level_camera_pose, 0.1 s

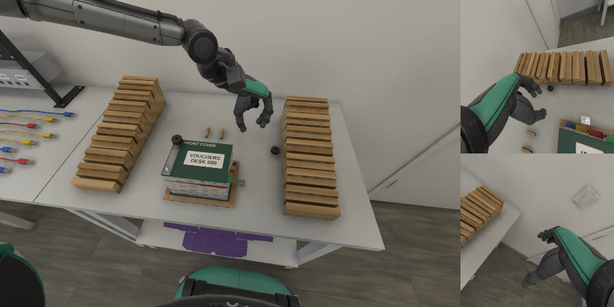R 447 205 201, -1 100 1, 13 -1 99, 96, tips 15 -12 123, 21 106 124, 4 106 125, -13 107 122, -28 104 102. L 48 331 334, 2 99 -13, -90 -4 -44, 34, tips 15 -22 124, 24 -72 126, 6 -71 125, -10 -40 66, -22 -39 60. Base. Head 8 45. Camera 463, -2 80 59, 100 2 0
R612551300499600501513499599096t500500500i500500500m500500500r500500500l500500500 L512583334502599487410496456034t500500500i500500500m500500500r500500500l500500500 B500500500 E500500

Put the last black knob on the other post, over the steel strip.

L516583334505599487419496441034l501500500
